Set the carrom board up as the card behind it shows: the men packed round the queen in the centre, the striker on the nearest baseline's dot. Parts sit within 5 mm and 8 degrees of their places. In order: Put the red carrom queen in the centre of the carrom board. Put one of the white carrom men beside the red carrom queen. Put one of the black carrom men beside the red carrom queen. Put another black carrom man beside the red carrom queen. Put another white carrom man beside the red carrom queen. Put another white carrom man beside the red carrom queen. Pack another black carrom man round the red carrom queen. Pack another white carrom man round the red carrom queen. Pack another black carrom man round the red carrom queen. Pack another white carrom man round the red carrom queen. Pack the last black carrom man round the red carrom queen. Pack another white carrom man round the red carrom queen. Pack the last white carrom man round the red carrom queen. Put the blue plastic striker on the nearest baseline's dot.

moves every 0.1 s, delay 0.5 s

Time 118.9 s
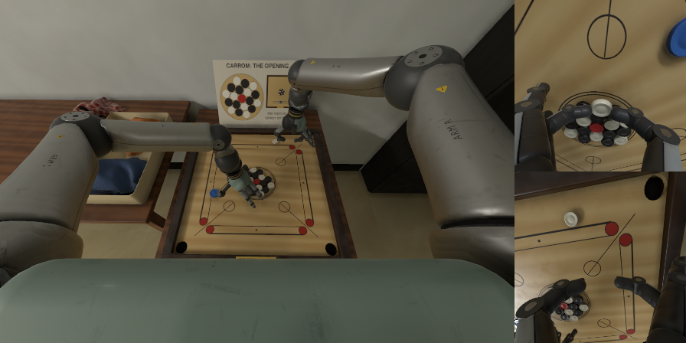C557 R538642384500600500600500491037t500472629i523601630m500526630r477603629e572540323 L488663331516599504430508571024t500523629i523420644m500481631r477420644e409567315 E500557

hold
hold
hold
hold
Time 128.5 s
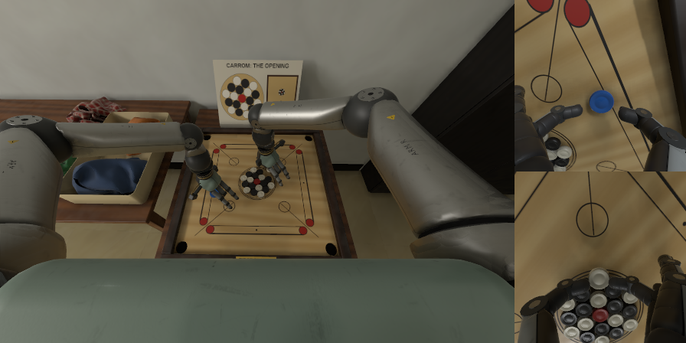C557 R516663360516599504570491429024t500477629i523587640m500519631r477587640e560558324 L456664331500600500414500551047t500534629i523398629m500469631r477397629e394562307 E500557

R499503498 L501506500
R497507496 L500512500
R497509496 L500513499
R499508497t500502499m500497499r500501500 L500510499t500499500m500502500
R500505498t500501500m500499500 L501505499t500496500m500505500
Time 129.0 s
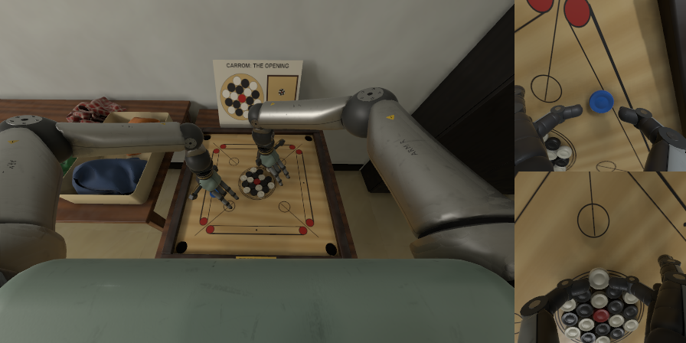C557 R516663360516599504570491429024t500477629i523587640m500519631r477587640e560558324 L456664331500600500414500551047t500534629i523398629m500469631r477397629e394562307 E500557

R501502499t500499500m500501500r500499500 L501501499t500492500m500508500
R501501499r500499500 Lt500490499m500505500
Rt500498500m500502500 L500500499t500494499m500505500
R500499499t500496500i500507496m500505500r500507495 Lt500500499i500500501m500502499r500501500
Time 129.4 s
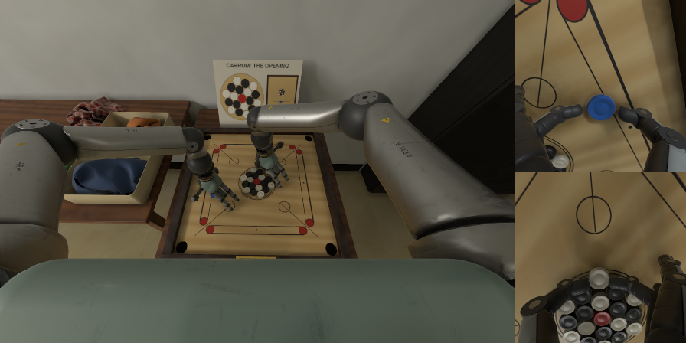C557 R515667359516599504570491429024t500477629i523587640m500519631r477588640e558560323 L456669331500600500414500551047t500534629i523398629m500469631r477397629e395565307 E500557

R501499500t500495500i500511493m500506500r500510493 Lt500499499i500501502m500506498r500504503
R506499504500500501500t500497500i500511492r500512492 Lt500496498i500506505m500509497r500506505
R511499509501500501500t500504500i500508493m500497499r500511492 L501497499r500506505
R512501510502500502500t500508500m500495499 L501491499t500495498i500509507m500509497r500506505
